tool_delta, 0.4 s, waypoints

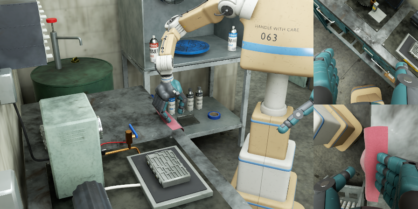R 61 805 1566, 13 99 5, -92 14 -35, 55, tips 0 -42 180, 43 39 183, 14 39 183, -14 39 183, -43 39 183. L 480 589 948, -41 82 -40, -87 -21 45, 156, tips 0 97 180, 43 -93 183, 14 -93 183, -14 -93 183, -43 -93 183. Camera 837, -1 44 90, 100 2 0

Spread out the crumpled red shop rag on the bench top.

R495552496501501500501t500499500i500500500m500500500r500501500l500501500 L500500500
